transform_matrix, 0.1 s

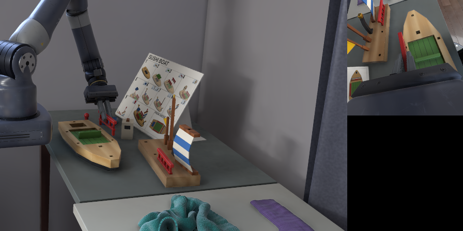R 390 51 115, 3 -73 -68, -100 -4 0, 11. Base. Camera -252 -1737 689, 43 86 -28, 90 -43 8
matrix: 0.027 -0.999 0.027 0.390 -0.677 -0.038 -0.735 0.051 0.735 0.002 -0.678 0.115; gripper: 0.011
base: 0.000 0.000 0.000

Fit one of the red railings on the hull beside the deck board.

matrix: 0.027 -0.999 0.026 0.390 -0.679 -0.037 -0.733 0.052 0.733 0.002 -0.680 0.109; gripper: 0.000
